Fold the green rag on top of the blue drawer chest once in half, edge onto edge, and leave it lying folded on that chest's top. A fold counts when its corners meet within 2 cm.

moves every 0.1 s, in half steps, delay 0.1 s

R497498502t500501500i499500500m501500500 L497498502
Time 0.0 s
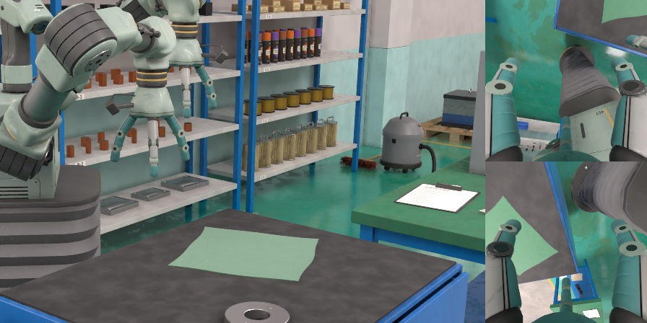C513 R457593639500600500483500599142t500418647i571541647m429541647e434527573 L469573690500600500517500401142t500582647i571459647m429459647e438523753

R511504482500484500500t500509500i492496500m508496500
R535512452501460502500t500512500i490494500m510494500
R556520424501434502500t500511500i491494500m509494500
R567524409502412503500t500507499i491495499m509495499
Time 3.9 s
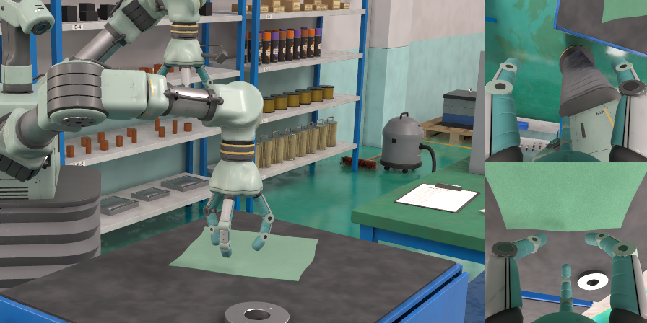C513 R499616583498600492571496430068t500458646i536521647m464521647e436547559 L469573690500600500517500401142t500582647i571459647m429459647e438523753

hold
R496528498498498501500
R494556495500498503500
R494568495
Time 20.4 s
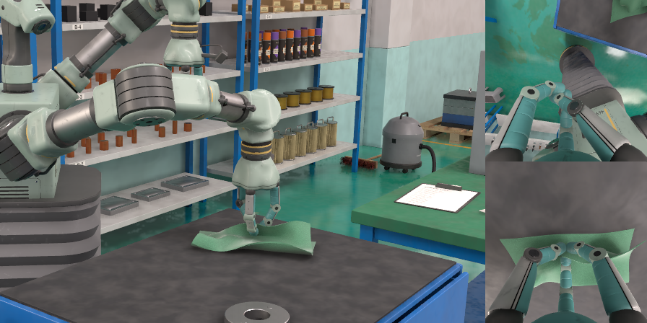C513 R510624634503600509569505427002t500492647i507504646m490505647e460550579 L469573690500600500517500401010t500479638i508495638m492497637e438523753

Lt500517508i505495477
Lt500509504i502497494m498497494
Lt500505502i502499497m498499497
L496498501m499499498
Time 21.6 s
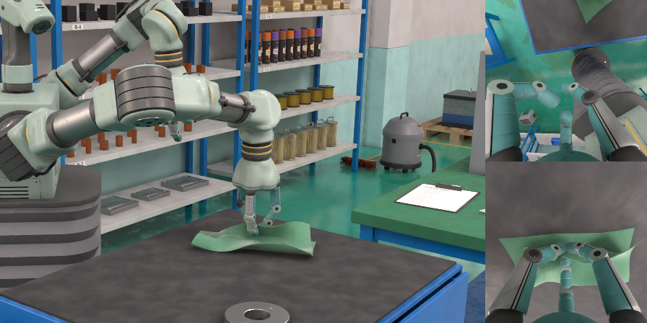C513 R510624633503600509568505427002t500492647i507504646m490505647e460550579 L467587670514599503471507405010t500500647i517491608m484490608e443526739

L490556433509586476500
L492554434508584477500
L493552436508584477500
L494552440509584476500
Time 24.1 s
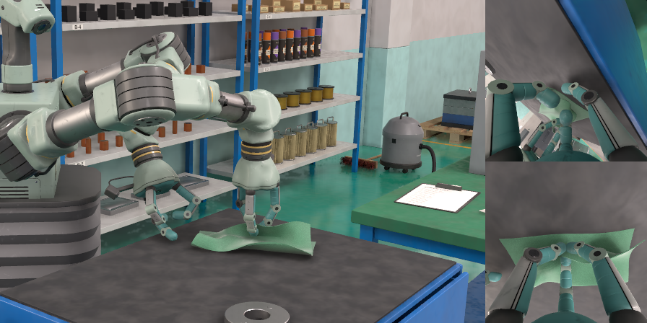C513 R510624634503600509569505427002t500492647i507504646m490505647e460550579 L468627628535584458439554558010t500500647i517491608m484490608e455548716

hold
hold
hold
L516498488498498501500
L537498476497496502500
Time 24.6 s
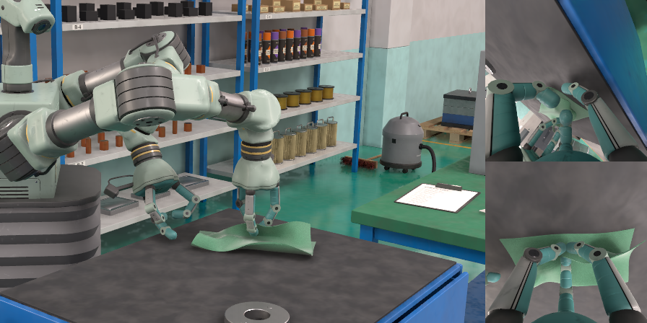C513 R510624634503600509569505427002t500492647i507504646m490505647e460550579 L468626628535584458439554558010t500500647i517491608m484490608e455548716

L552498467498494504500
L560498466498494504500
L560498471
L555498477
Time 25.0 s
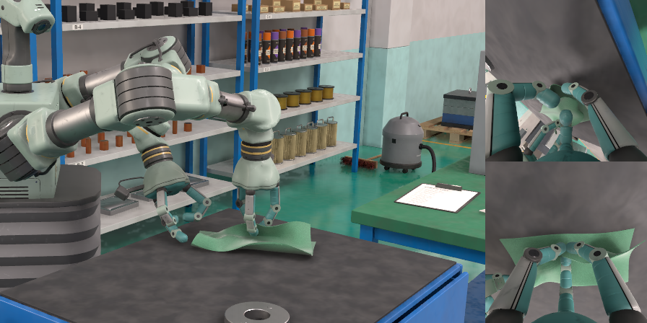C513 R510624634503600509569505427002t500492647i507504646m490505647e460550579 L475626623535584459437554556010t500500647i517491608m484490608e456551713

L539498486
hold
L504496499499500498500
L498496501
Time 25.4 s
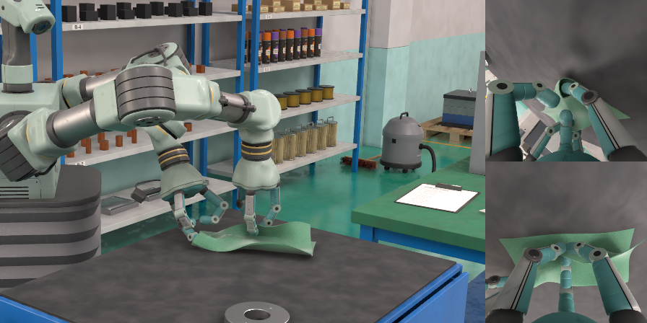C513 R510624634503600509569505427002t500492647i507504646m490505647e460550579 L483626620535584459436554555010t500500647i517491608m484490608e456554711

hold
hold
hold
L502498503497492492500
L508498504495484486500
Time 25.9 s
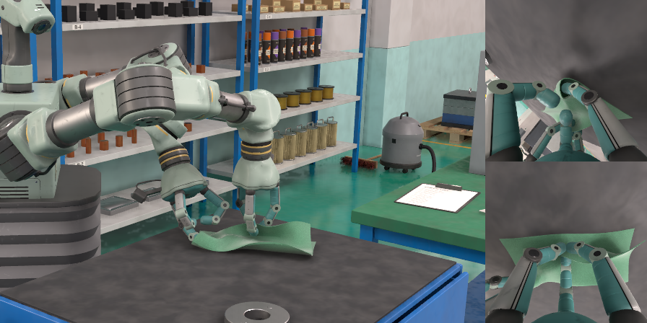C513 R510624634503600509569505427002t500492647i507504646m490505647e460550579 L483626620535584458436554555010t500500647i517491608m484490608e456554711

L509498513495472486500
L509498523497464490500
L507496537498456494500e492490489
L507496547499454496500e491488491
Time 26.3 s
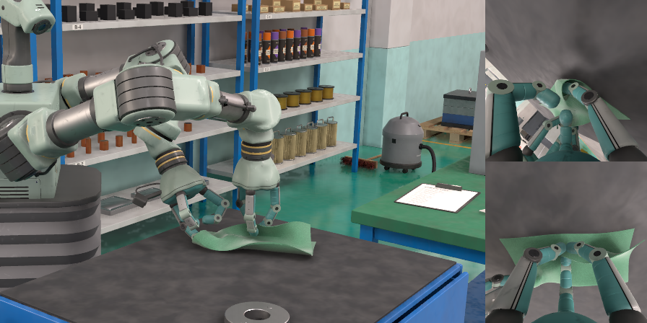C513 R510624634503600509569505427002t500492647i507504646m490505647e460550579 L485626621545581461434559546010t500500647i517491608m484490608e455552709

L505496558499460496500
L504496566502470496500
L497496574503482498500
L489496577503490500500
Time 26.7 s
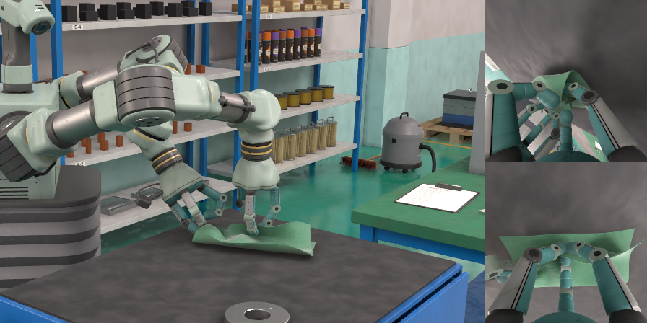C513 R510624633503600509568505427002t500492647i507504646m490505647e460550579 L487626629554579472426561530010t500500647i517491608m484490608e454549710

L477496581502496503500
L466498582
L456494579504500505500
L448490578504500505500
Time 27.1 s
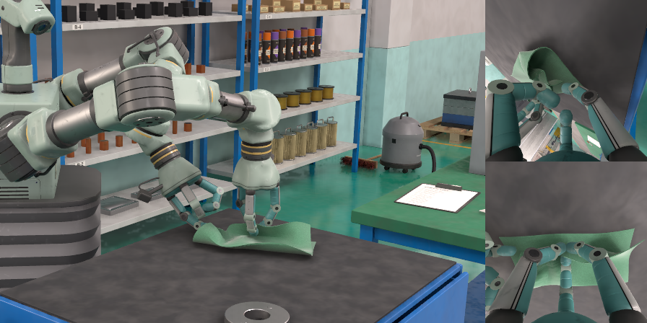C513 R510624634503600509569505427002t500492647i507504646m490505647e460550579 L485626641555580475425560528010t500500647i517491608m484490608e454545718

L446478579504500509500
L444464583504500512500
L453444591506500515500
L459428597506500515500
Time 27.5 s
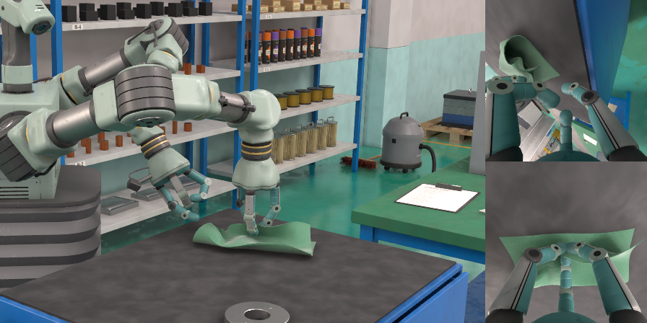C513 R510624633503600509569505427002t500492647i507504646m490505647e460550579 L476623655551583477422556529010t500500647i517491608m484490608e452538732

L470414598507500517500
L476408597507500517500
L485408588506500515500
L493416575505502514500
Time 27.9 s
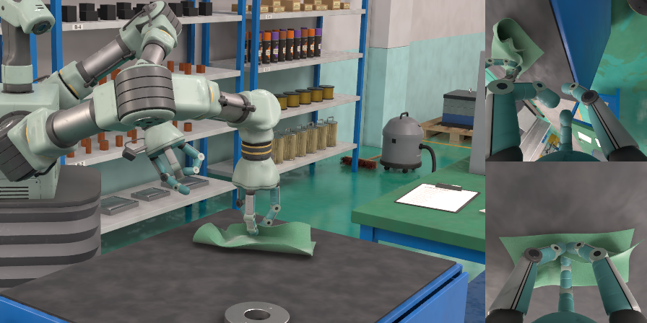C513 R510624634503600509569505427002t500492647i507504646m490505647e460550579 L472612669544587480418549531010t500500647i517491608m484490608e447531744

L497440550
L497466527
hold
hold
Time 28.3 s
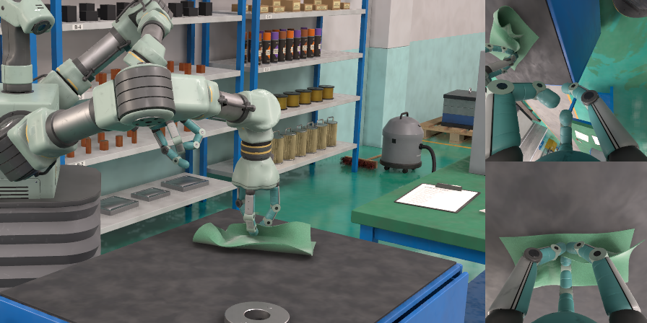C513 R510624634503600509569505427002t500492647i507504646m490505647e460550579 L471602678539590481416543533010t500500647i517491608m484490608e441527756

hold
hold
hold
Lt500506501i494503502m506504502
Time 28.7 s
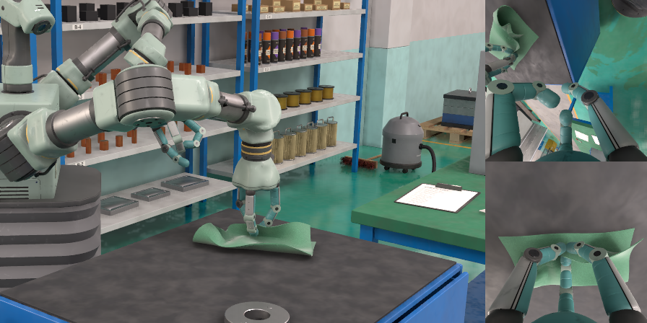C513 R510624633503600509568505427002t500492647i507504646m490505647e460550579 L471602678539590481416543533010t500500647i517491608m484490608e441527756

Lt500512503
Lt500512503i499500505m506504502
Lt500512502i502499506m506504502
Lt500512501i503498506m507503502
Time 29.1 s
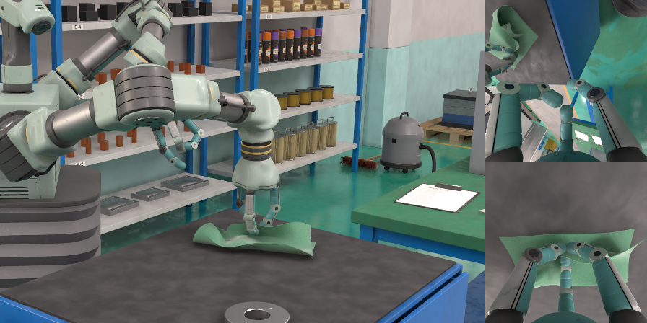C513 R510624634503600509569505427002t500492647i507504646m490505647e460550579 L471602678539590481416543533010t500512650i513493612m490494611e440527756

Lt500512501i502499506m507503501
Lt500511500i502499506m505503502
Lt500506500i502499505m503502503
Lt500502499i502499505m501501504
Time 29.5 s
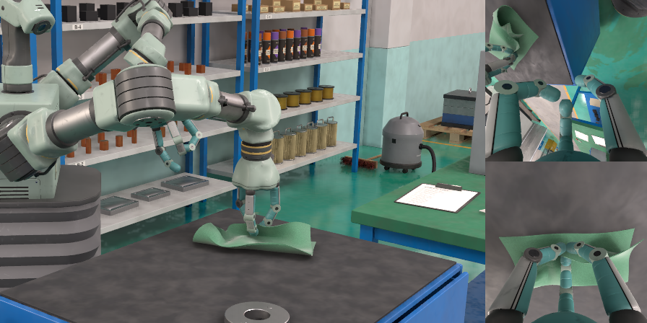C513 R510624634503600509569505427002t500492647i507504646m490505647e460550579 L471602678539590481416543533016t500526650i516491620m497498613e441527756

Lt500498498i502498505m500500505
Li503498505m499500505
Lt500497498i503498505m499499505
Lt500497498i503498505m499499505
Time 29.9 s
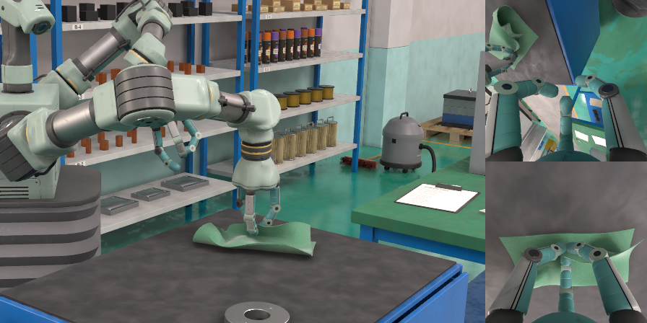C513 R510624634503600509569505427002t500492647i507504646m490505647e460550579 L471602678539590481416543533018t500525648i519489626m497498620e441527756

Lt500497498i503499505m499499505
L497504490495490496500t500497498i503498505m498499505
L494516465482474489500t500497498i503498505m498499505
L491528437470460482500t500497498i503498504m498499505
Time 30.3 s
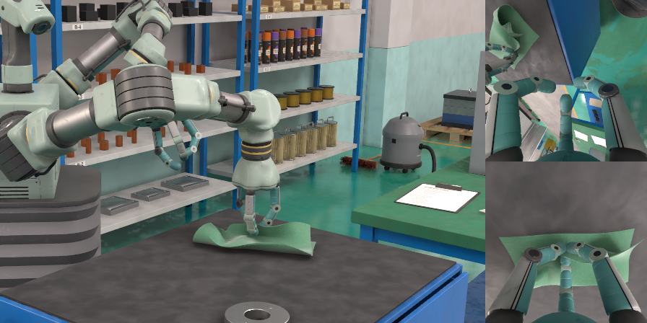C513 R510624634503600509569505427002t500492647i507504646m490505647e460550579 L471602677541589481415545528020t500521646i523486633m495497627e441527754

L491536420462450478500t500497498i504498504m498499505
L492538412457448479500t500497498i504498504m497499505
L495540412456446480500t500497498i504498504m497498505
L497542411453448483500t500497498i504498504m497498505
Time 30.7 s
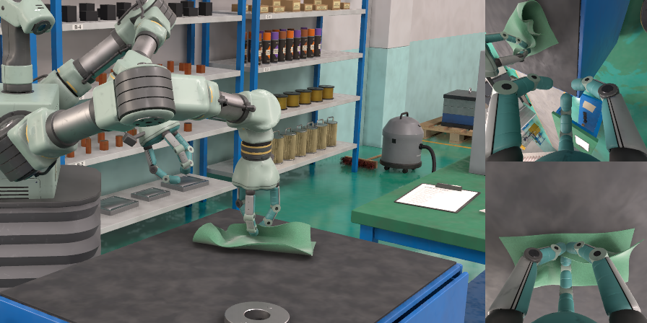C513 R510624633503600509569505427002t500492647i507504646m490505647e459550579 L471607665554581477417556499023t500518643i527484638m492495632e444528744

L501544413449448485500t500498498i504498504m497498505
L506546414448448486500t500498498i504498503m497498505
L510546416446450490500t500498497i504497503m497498504
L516548417444452491500t500499499i505497503m496498504
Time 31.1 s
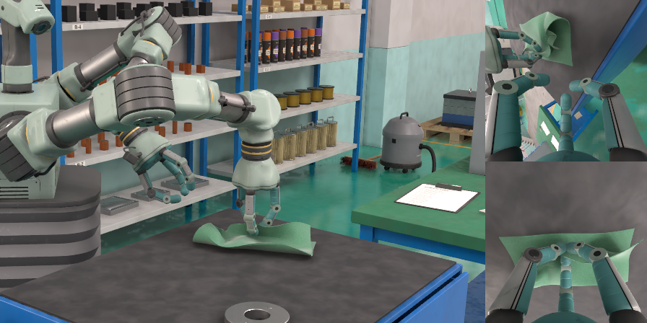C513 R510624634503600509569505427002t500492647i507504646m490505647e460550579 L472614651567570475427557462028t500514641i532481642m488493639e449535725

L524550421441456494500t500501502i505497503m496498504
L522542435449466495500t500503504i505498503m496498504
L515528459t500505505m496498504
L504510482483490497500t500506504i501499501m497498503
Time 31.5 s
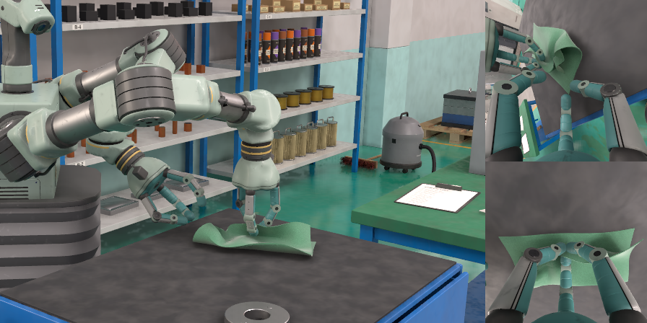C513 R510624633503600509569505427002t500492647i507504646m490505647e460550579 L476622639575560472441543432038t500516643i539478646m483490644e453547711

Lt500504503m498499502
L497498502
hold
hold
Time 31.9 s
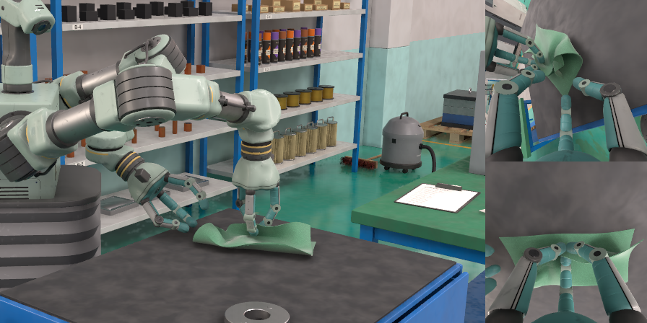C513 R510624634503600509569505427002t500492647i507504646m490505647e460550579 L476623638577558472443541429043t500521647i539477647m480489646e453549708

hold
hold
hold
L519504499500502500500
L541510495
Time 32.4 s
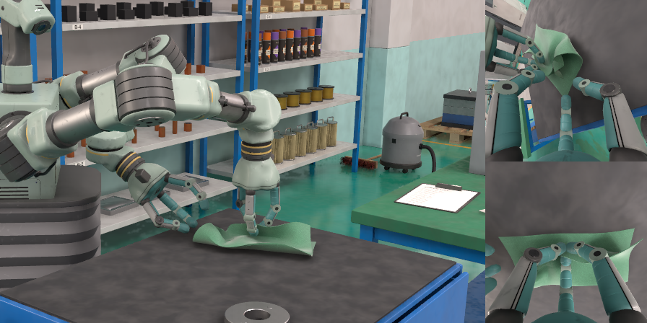C513 R510624634503600509568505427002t500492647i507504646m490505647e460550579 L477623638577558472443541429043t500521647i539477647m480489647e453550708

L558512492500504500500e525540524
L562508490
L556504489
L546500491
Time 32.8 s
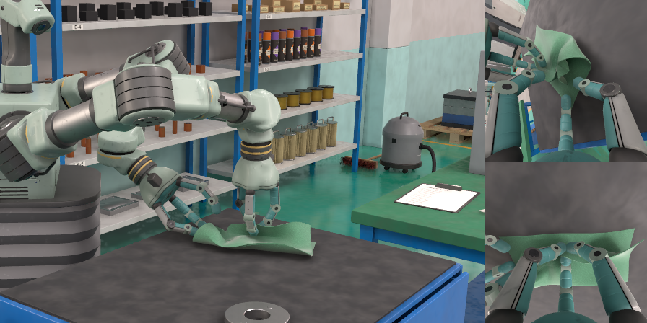C513 R510624634503600509569505427002t500492647i507504646m490505647e460550579 L484625636576558471442541430043t500521647i539477647m480489647e456554711

L528498494
L513496498
hold
hold
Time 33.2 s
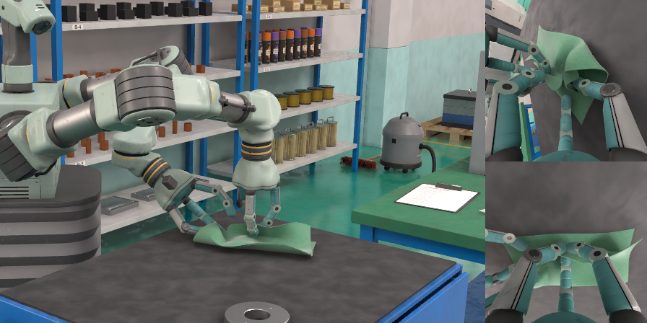C513 R510624634503600509569505427002t500492647i507504646m490505647e460550579 L490625635576558471442541430043t500521647i539477647m480489647e457556712

hold
L501500502
L504500499
L504500499
hold
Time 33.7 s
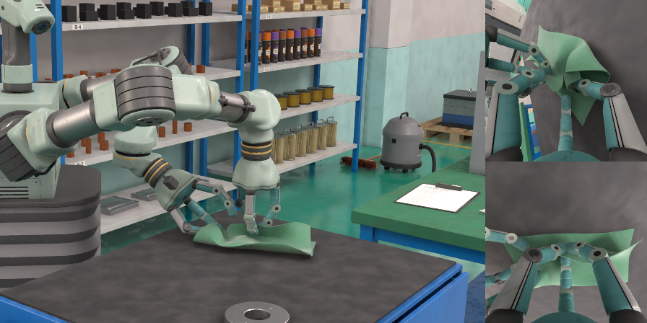C513 R510624634503600509569505427002t500492647i507504646m490505647e460550579 L491625635576558471442541430043t500521647i539477647m480489647e457556712

L498498501
hold
hold
Lt500489500m507504501
hold
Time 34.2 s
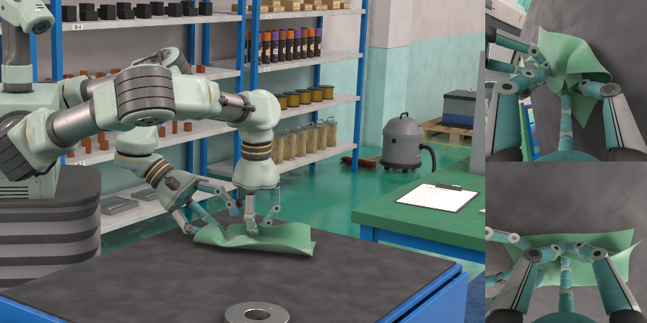C513 R510624634503600509569505427002t500492647i507504646m490505647e460550579 L491625634576558471442541430043t500521647i539477647m481489647e457557712

Lt500489500m507504501
Lm509505499
hold
hold
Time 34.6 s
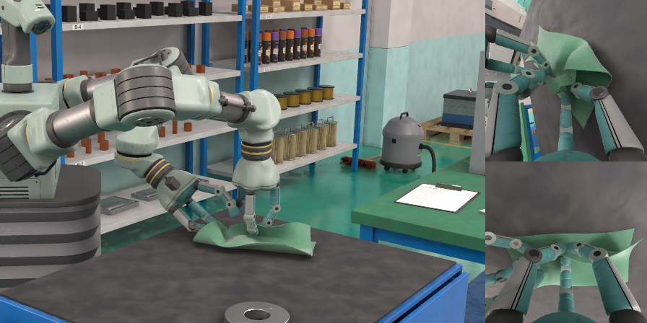C513 R510624634503600509569505427002t500492647i507504646m490505647e460550579 L491625634576558471442541430027t500508647i539477647m490495648e457557712

hold
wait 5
L491492509510508497500
L485486513521516495500
R498496504 L480482520530524493500
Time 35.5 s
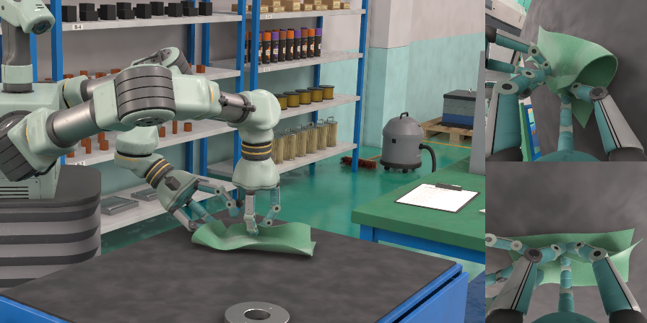C513 R510624634503600509569505427002t500492647i507504646m490505647e460550579 L491625635576558471441542432027t500508647i539477647m491495648e457555712

R496496505 L479484523534526492500
L481488524534526492500
R496498505 L482494523534526492500
R498498504 L485496523534526492500
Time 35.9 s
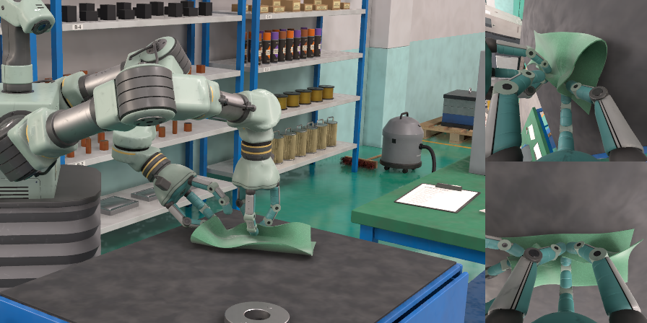C513 R510624634503600509568505427002t500492647i507504646m490505647e460550579 L489623637574560471435554447027t500508647i539477647m491495648e455550713

R498498504 L484498522534528492500
R498496504 L485500523534528492500
R498496504 L484500522531526492500
L487502517524518495500
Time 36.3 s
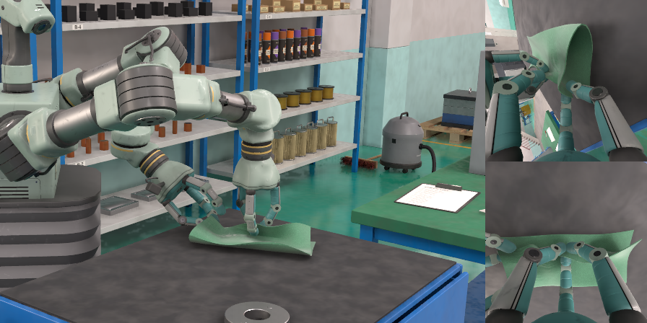C513 R510624634503600509569505427002t500492647i507504646m490505647e460550579 L487623640573562471431565468027t500508647i539477647m491495648e453545714

hold
hold
hold
hold
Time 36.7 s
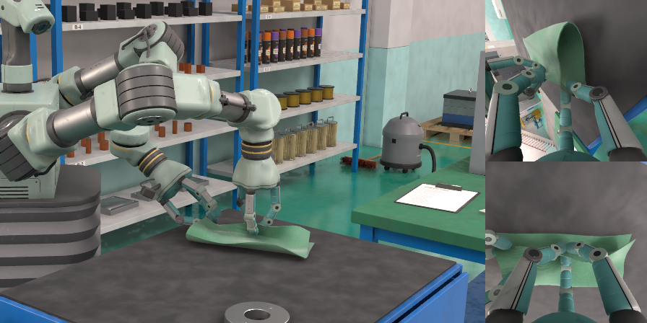C513 R510624634503600509568505427002t500492647i507504646m490505647e460550580 L485624642572564472431569480027t500509648i539477647m491494648e451543713

hold
hold
R498496504 L495496504
hold
hold
hold
R497498502
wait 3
